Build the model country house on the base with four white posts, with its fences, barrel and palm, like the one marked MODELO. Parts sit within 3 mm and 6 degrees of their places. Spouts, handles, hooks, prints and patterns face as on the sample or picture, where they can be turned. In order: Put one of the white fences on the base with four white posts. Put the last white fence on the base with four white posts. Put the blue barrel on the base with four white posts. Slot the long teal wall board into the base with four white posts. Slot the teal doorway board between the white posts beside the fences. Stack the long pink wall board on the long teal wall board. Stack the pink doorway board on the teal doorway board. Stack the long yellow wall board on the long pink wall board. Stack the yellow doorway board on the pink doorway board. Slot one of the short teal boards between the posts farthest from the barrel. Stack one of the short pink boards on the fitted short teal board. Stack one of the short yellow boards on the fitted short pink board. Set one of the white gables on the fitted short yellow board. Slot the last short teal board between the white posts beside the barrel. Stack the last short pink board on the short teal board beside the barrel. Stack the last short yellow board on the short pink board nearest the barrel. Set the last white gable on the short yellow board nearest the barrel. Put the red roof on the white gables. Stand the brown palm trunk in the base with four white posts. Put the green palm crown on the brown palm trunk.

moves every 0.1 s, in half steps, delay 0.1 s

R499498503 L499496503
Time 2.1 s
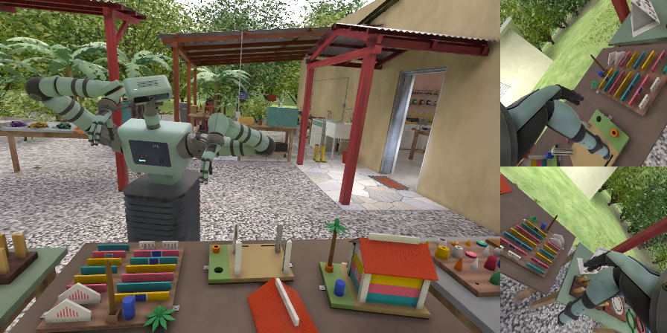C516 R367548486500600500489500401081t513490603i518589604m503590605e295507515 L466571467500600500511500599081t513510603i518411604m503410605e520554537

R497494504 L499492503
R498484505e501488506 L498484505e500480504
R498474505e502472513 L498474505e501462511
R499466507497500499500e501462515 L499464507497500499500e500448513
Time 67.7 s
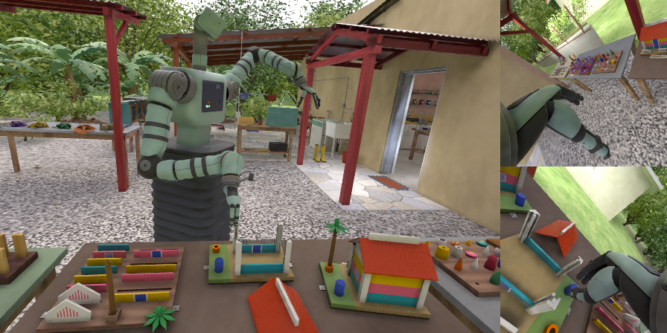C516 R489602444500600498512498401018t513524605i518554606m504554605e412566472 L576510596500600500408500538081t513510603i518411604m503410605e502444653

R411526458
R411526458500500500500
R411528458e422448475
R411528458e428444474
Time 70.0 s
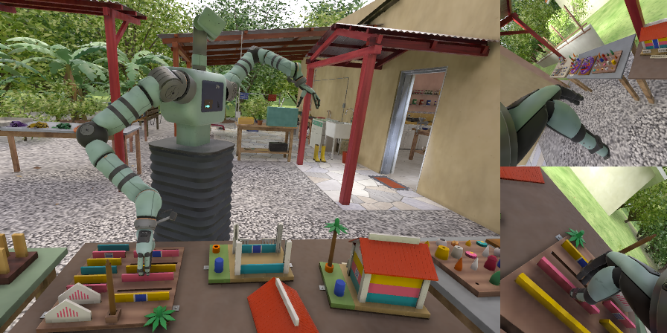C516 R430630416500600500512500401017t513524605i518554606m504554605e372539461 L575510596500600500408500538081t513510603i518411604m503410605e503444653

R503528501i500494500
R500516500t500506500i500494500m500495500
R498506501t500506500i500494500m500495500
Rt500503500m500495500
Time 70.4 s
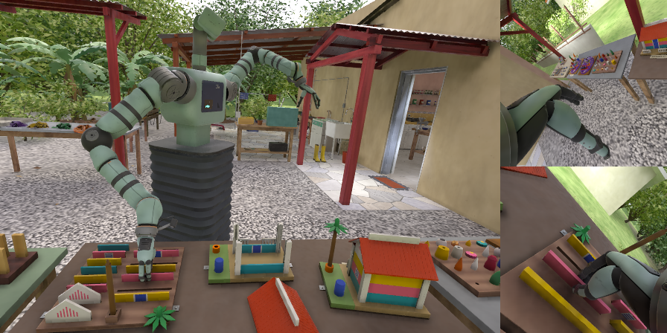C516 R430635416500600500512500401004t513531605i518547606m504548605e375543462 L576510596500600500408500538081t513510603i518411604m503410605e502445653

Rt500503499i500497499m500499500
Rt500508497i499494498m500499499
Rt501512496i499493497m500498499
R500496500t501515495i499491496m500497498
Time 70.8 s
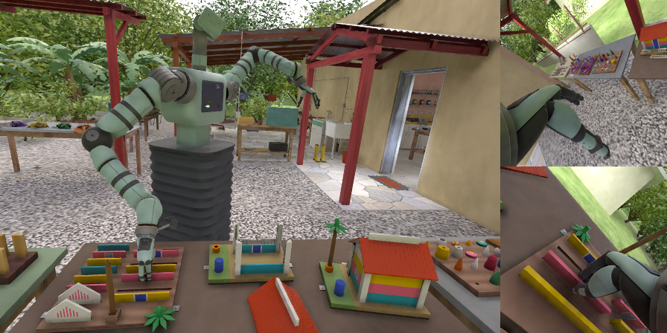C516 R430635416500600500512500401003t513532605i518546606m504547606e375543462 L576510596500600500408500538081t513510603i518411604m503410605e502445653

R500490500t501513495
R500472500
R503456501
R514448502e487474486
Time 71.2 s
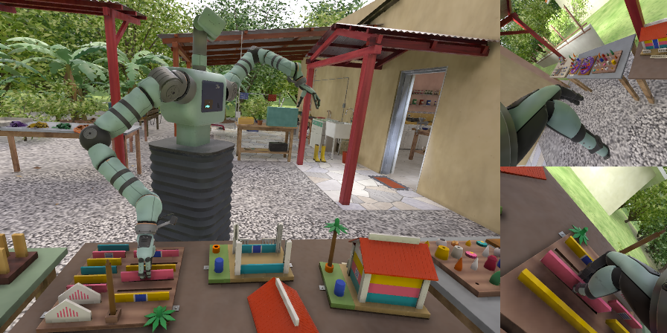C516 R430632416500600500512500401002t513532605i518546606m504547605e374542462 L576510596500600500408500538081t513510603i518411604m503410605e502445653

R529444506e495478485
R550436507e504490485
R567432510e515502484
R577432512e525512484
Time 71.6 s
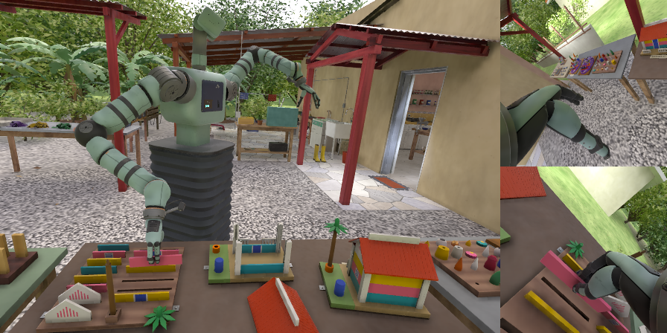C516 R441617418500600500512500401002t513532605i518546606m504548605e374538458 L575510596500600500408500538081t513510603i518411604m503410605e503444653

R580434511e534518484
R583440512e546528485
R588448514e558536486
R593454514500498500500
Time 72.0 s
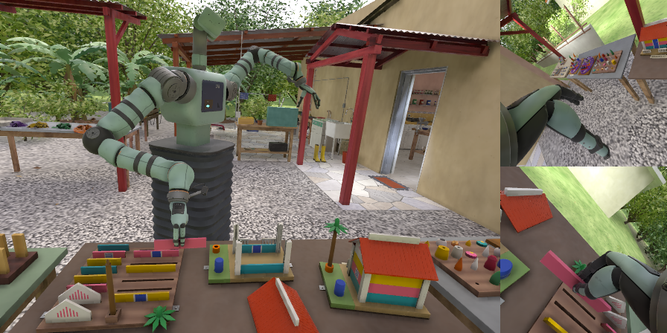C516 R457605420500600500512500401002t513532605i518546606m504548605e380542456 L576510596500600500408500538081t513510603i518411604m503410605e503444653

R593460514
R595468515
R598472516
R598476516e598532498
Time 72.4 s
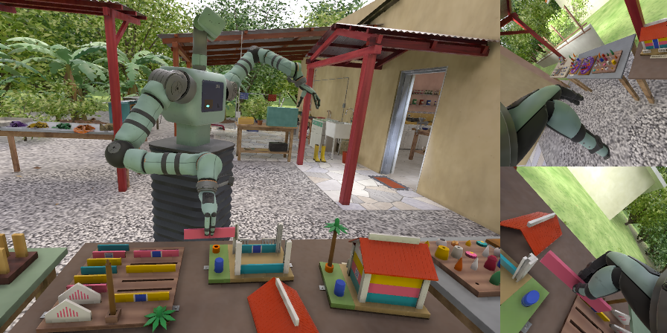C516 R478598423500600500513500401002t513532605i518546606m504548605e398552454 L576510596500600500408500538081t513510603i518411604m503410605e503444653

R598480516e599522499
R598484516e601516503
R598488516e600508506
R594500515e595502508
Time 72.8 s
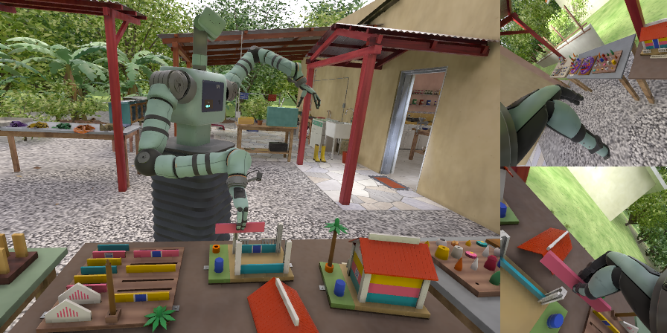C516 R503594427499600500513500401002t513532605i518546606m504548605e426558455 L576510596500600500408500538081t513510603i518411604m503410605e503444653

R584512513e583496507
R555524509e554494506
R525530506e526498503
R507520501
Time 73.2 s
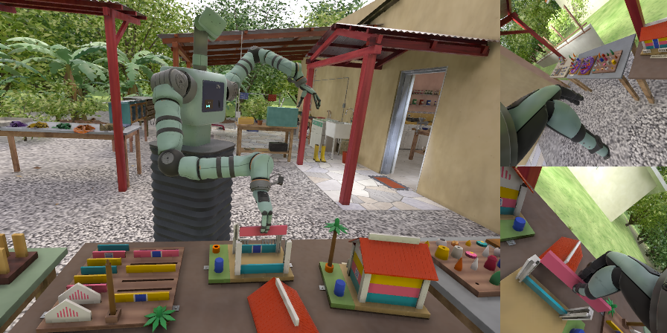C516 R517599429499600500513500401002t513532605i518546606m504548605e439557457 L576510596500600500408500538081t513510603i518411604m503410605e502444654

hold
Rt502512496m500495498
hold
hold
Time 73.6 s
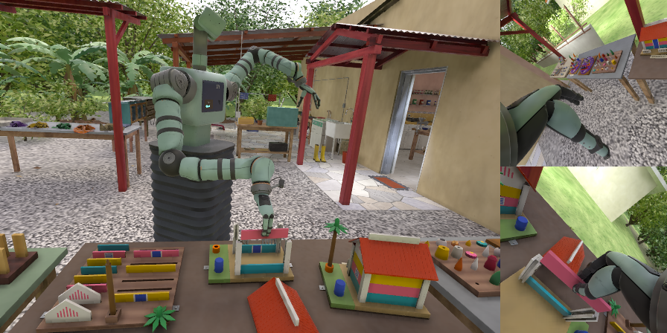C516 R517600429500600500513500401002t513532605i518546606m504547605e439557456 L576510596500600500408500538081t513510603i518411604m503410605e502444654

hold
hold
R496498500
hold
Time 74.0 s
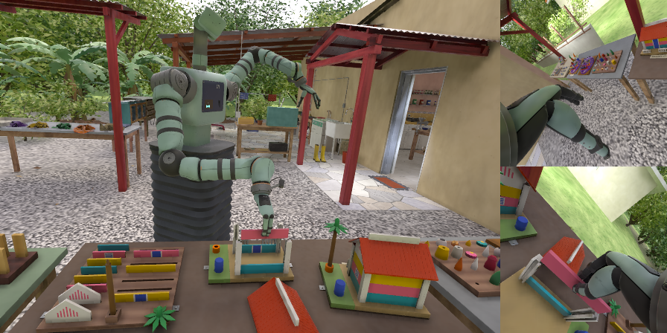C516 R517600429500600500513500401002t513532605i518546606m504547605e438557456 L576510596500600500408500538081t513510603i518411604m503410605e502444654

hold
R498496501
hold
R498500501498502501500
R500504500494506501500
R500506500
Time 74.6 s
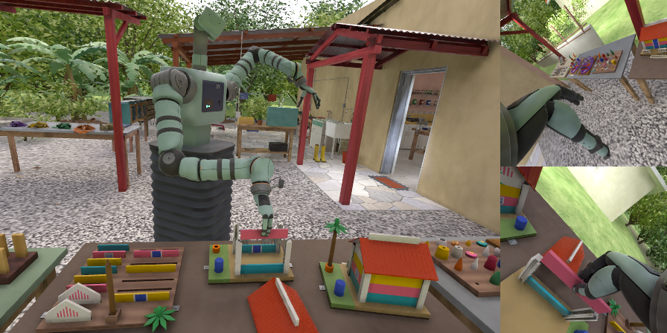C516 R517601429500600499511499401002t513532605i518546606m504547605e439557457 L576510596500600500408500538081t513510603i518411604m503410605e502444653

R498506501497502499500
R498510501
R498514501
R498510501
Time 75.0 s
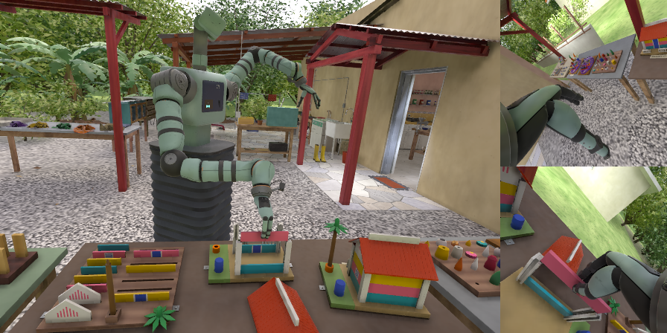C516 R517603429500600497510497401002t513532605i518546606m504547605e439558458 L576510596500600500408500538081t513510603i518411604m503410605e502444654

R498504501
hold
hold
R497510499
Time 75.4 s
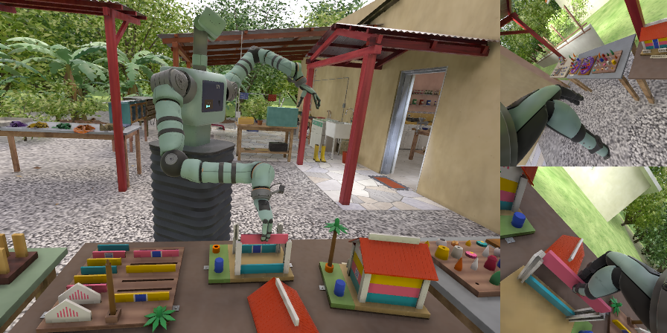C516 R517605429500600497510497401002t513532605i518546606m504547605e439558458 L576510596500600500408500538081t513510603i518411604m503410605e502444654

R497526499
R497536499
R497544499
R498552501e511498499
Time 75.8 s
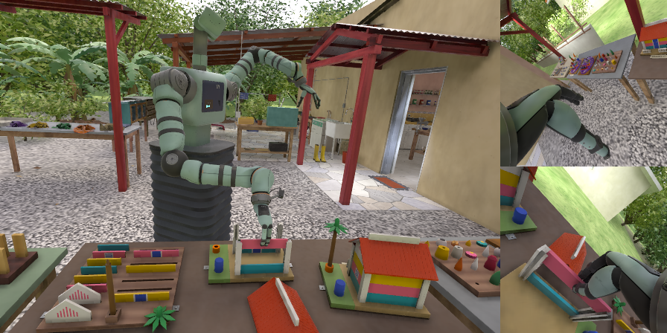C516 R517610429500600497510497401002t513532605i518546606m504547605e440558458 L576510596500600500408500538081t513510603i518411604m503410605e502444654

R498554501e514496502
R497544499
R497528499t501510497i499493498m500497498
R498512501t500503499i500498499m500499499
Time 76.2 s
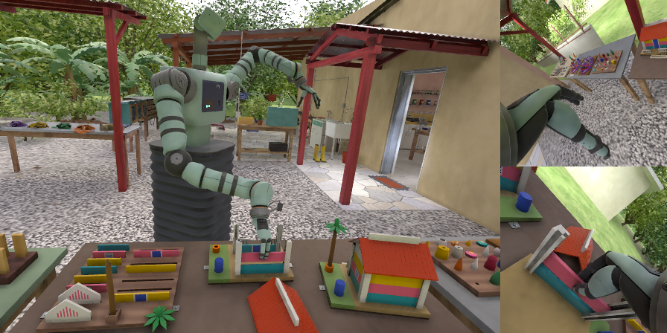C516 R517623429500600497510497401002t513532605i518546606m504547605e443557459 L576510596500600500408500538081t513510603i518411604m503410605e502444653

Rt500499500i500501500m500501500
R498496501t500499500i500501500m500501500
Rt500498500i500502500m500502500
Rt500498500i500502500m500503500
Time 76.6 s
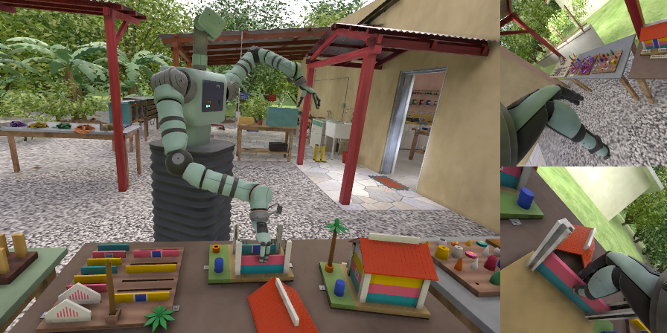C516 R517624429500600497510497401005t513530605i518547606m504548605e443558460 L576510596500600500408500538081t513510603i518411604m503410605e502444653

Rt500495499i500506499m500506500
Rt500494499i500506499
Rt500496500
hold
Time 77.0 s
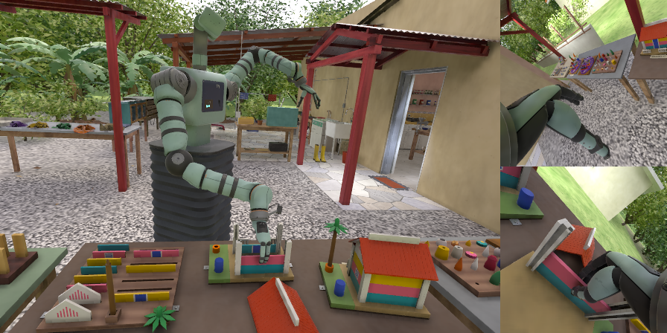C516 R517624429500600497510497401014t513526604i518552605m504553605e443558460 L576510596500600500408500538081t513510603i518411604m503410605e502444653

R497478499
R497452499
R492428502
R482408504e470500488
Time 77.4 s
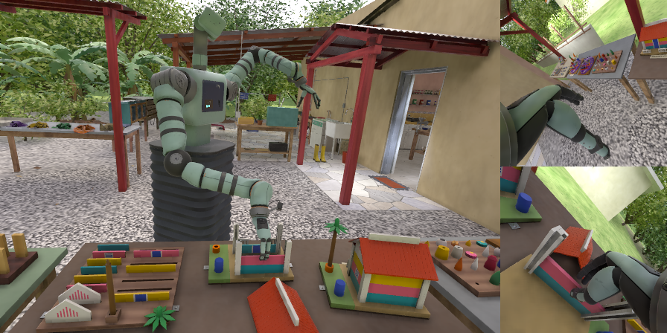C516 R517619429500600497510497401018t512524605i518554605m503554605e441558459 L576510596500600500408500538081t513510603i518411604m503410605e502444653

R459412506
R434430511503498501500
R414460514
R400488518e406506507
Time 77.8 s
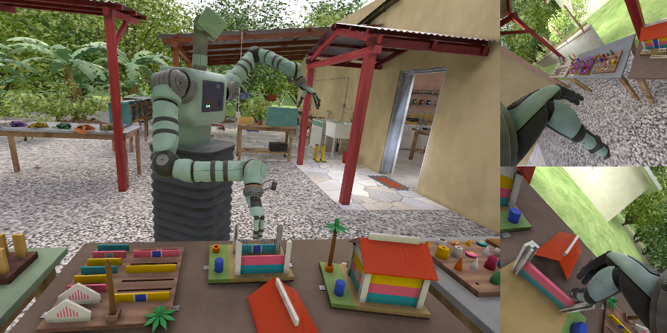C516 R508601430500600498510497401018t512524605i518554605m504554605e430559458 L576510596500600500408500538081t513510603i518411604m503410605e502444654

R396510518e399498506
R396524518e400490508
R398530519e401482507
R400530518
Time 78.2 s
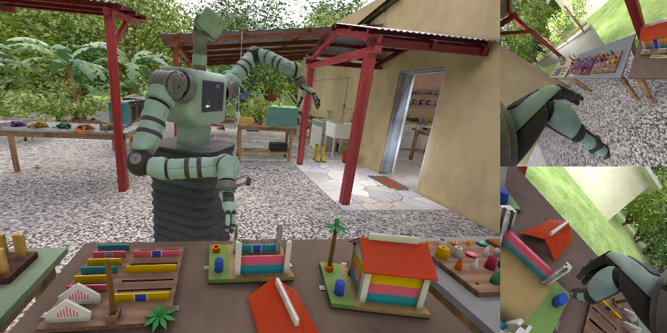C516 R484603435500600498511498401018t512524605i518554605m504554605e403557459 L576510596500600500408500538081t513510603i518411604m503410605e503444653

R398530517503498501500
R398530519e410458507
R400530518e418454505
R400530518e426452508
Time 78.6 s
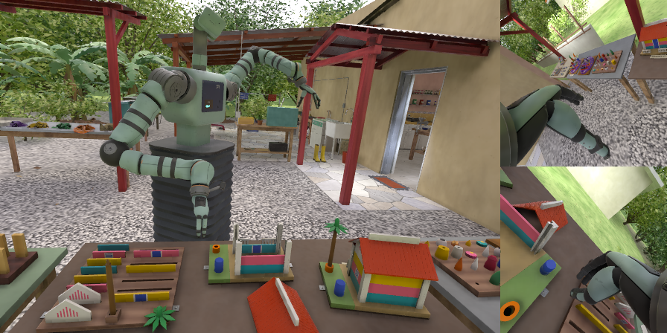C516 R461610439500600499512499401018t512524605i518554605m504554605e383549461 L576510596500600500408500538081t513510603i518411604m503410605e503444653

R400528518e432450510
R402530518e437448512
R404534517e446454512
R408538517503500501500e458460513
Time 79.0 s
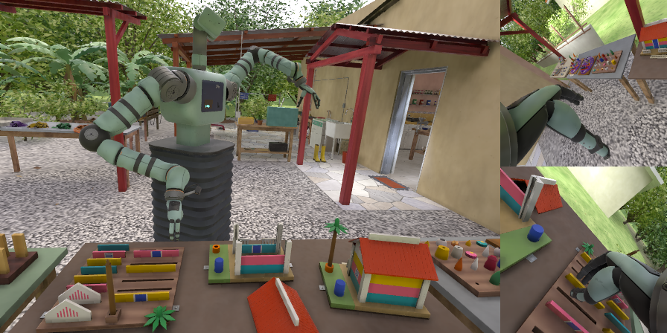C516 R442616442500600499512499401018t512524605i518554605m504554605e372540463 L575510596500600500408500538081t513510603i518411604m503410605e503444653

R431542513e475478512
R459542506500500500500
R482530504
R496508502
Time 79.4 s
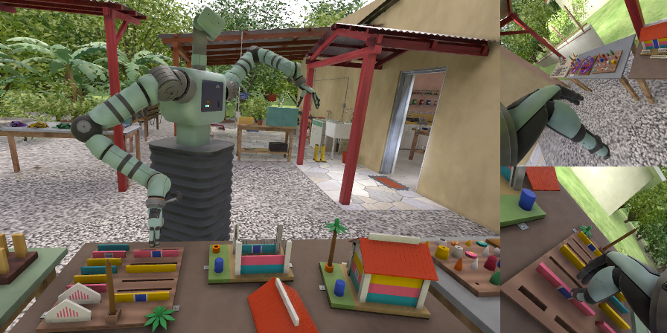C516 R426627445500600500512500401018t512524605i518554605m504554605e366536466 L575510596500600500408500538081t513510603i518411604m503410605e503444653

hold
hold
hold
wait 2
R502498499
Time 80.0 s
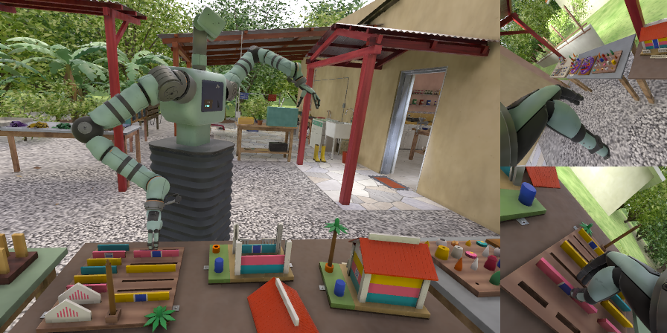C516 R426627445500600500512500401018t512524605i518554605m504554605e366536466 L575510596500600500408500538081t513510603i518411604m503410605e503444653

hold
R502498499
hold
hold
R500514500
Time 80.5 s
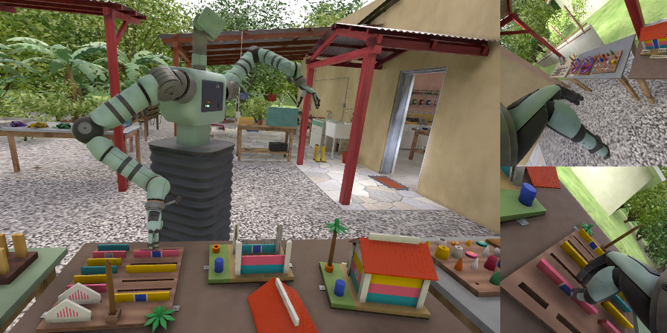C516 R427627445500600500512500401018t512524605i518554605m504554605e366536466 L575510596500600500408500538081t513510603i518411604m503410605e503444653

R500528500t500505499i500499500m500497500
R500532500t500507499i500496500m500495500
R500528500t500506500
R500516500t500504500i500496500m500495500
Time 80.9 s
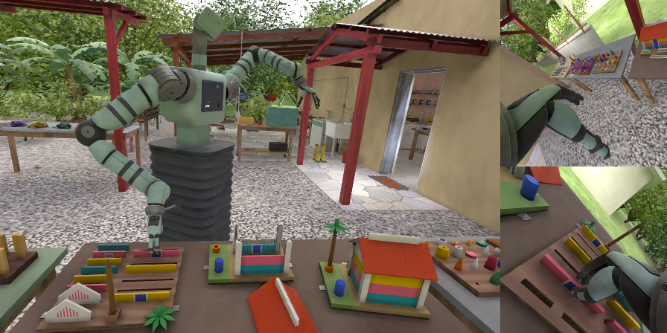C516 R427633445500600500512500401013t513528604i518553605m504552605e368539467 L575510596500600500408500538081t513510603i518411604m503410605e503444653

R500506500t500503500i500496500m500495500
Rt500504500i500496500m500495500
Rt500499500i500496500m500500499
Rt500499500i500496500m500501499
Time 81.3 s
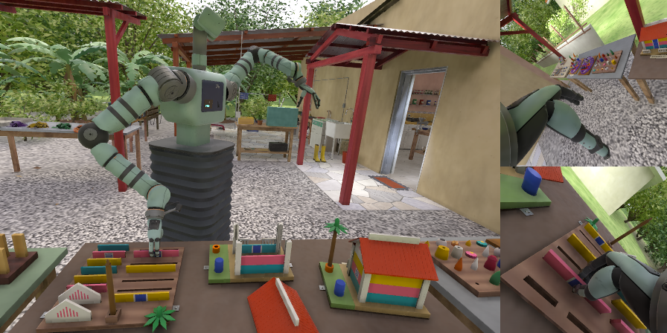C516 R427635445500600500512500401004t512531605i518548605m503547606e369541468 L575510596500600500408500538081t513510603i518411604m503410605e503444653

Rt500503499i499500500m500498499
R500496500t501509498i499498499m500496500
R500490500t501513496i499496498m500495499
R500472500t501513496i500494497m500495498e492484488
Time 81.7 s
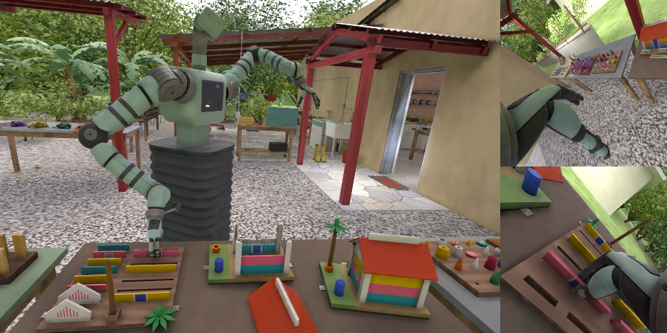C516 R427635445500600500512500401003t513532605i517547605m503547606e369541468 L575510596500600500408500538081t513510603i518411604m503410605e503444653

R503456501i500493497m500494497
R514448502t501511496
R530444503
R550438507e506500493
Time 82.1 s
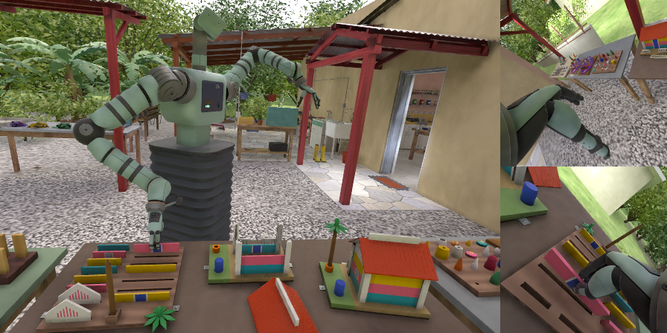C516 R429626446500600500512500401002t513533604i518547605m503547605e367537466 L575510596500600500408500538081t513510603i518411604m503410605e502444653

R566432509e516514492
R577432508
R579436509
R584440509e547552506
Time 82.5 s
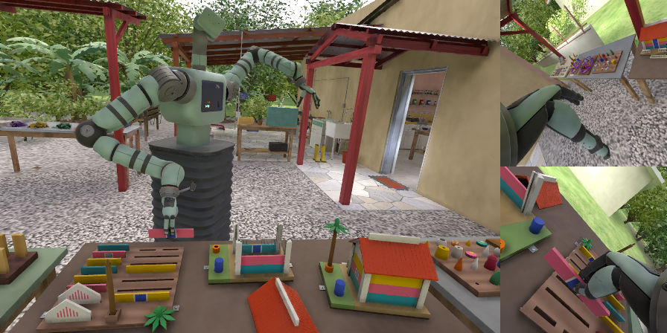C516 R441613447500600500512500401002t513533604i518547605m503547605e370540466 L575510596500600500408500538081t513510603i518411604m503410605e503444653

R587448512e563560508
R592456512e578566514
R596462512e588566518
R596466512
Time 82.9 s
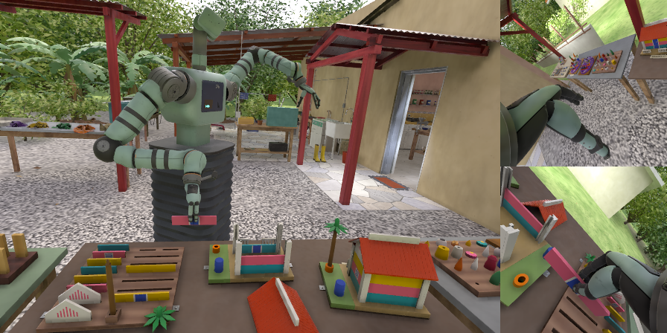C516 R464601450500600500512500401002t513533604i518547605m503547605e389557469 L576510596500600500408500538081t513510603i518411604m503410605e503444653

R596472512500498500500
R598476511e605540517
R599480513e608530513
R599484513e605520512
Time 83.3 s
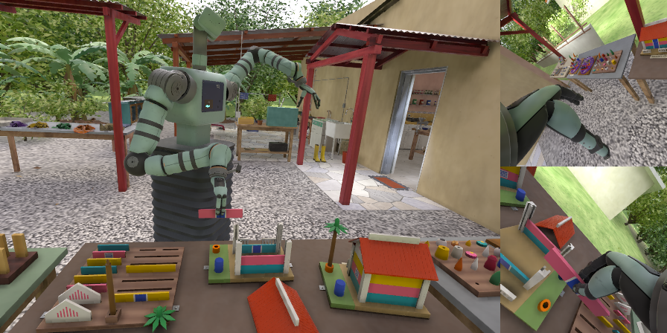C516 R486595453499600500513500401002t513533604i518547605m503547605e412567474 L576510596500600500408500538081t513510603i518411604m503410605e503444653

R598490511e602510509
R594500511e595498504
R583512512t500510496m501494497e579492498
R554524507e549490490
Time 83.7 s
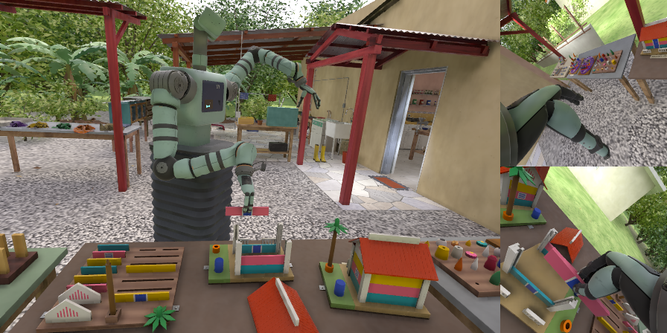C516 R505594455499600500513500401002t513533604i518547605m503547605e429568475 L576510596500600500408500538081t513510603i518411604m503410605e503444653

R525532501501500497500
R506520499
R497506499
hold
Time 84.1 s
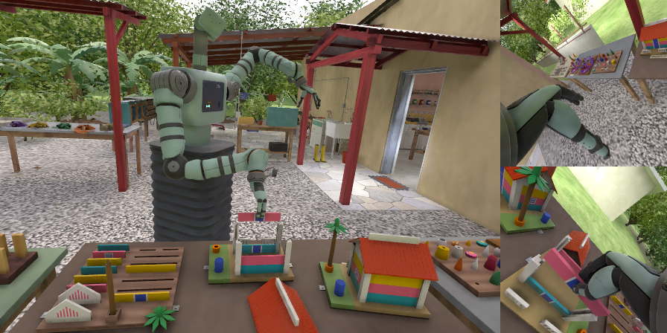C516 R514600456500600500512500401002t513532604i518547605m503546605e436566474 L576510596500600500408500538081t513510603i518411604m503410605e502444653

hold
hold
hold
hold
